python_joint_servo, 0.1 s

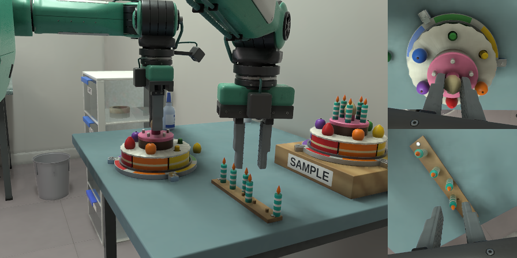R joints 111 63 -121 112 -86 75 -27, 527 -357 77, 0 0 -100, 96 -30 0, 27. L joints 90 2 -92 102 90 -88 -84, 429 -127 92, -1 0 -100, -6 -100 0, 21. Torso joints 557. Camera 248 -854 260, 33 91 -23, 94 -34 3
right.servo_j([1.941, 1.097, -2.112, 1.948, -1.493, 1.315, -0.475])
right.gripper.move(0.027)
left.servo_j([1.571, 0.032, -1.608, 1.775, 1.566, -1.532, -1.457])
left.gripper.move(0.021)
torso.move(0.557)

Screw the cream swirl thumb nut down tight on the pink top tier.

right.servo_j([1.929, 1.096, -2.115, 1.947, -1.502, 1.304, -0.473])
left.servo_j([1.571, 0.032, -1.608, 1.774, 1.566, -1.533, -1.468])
left.gripper.move(0.000)
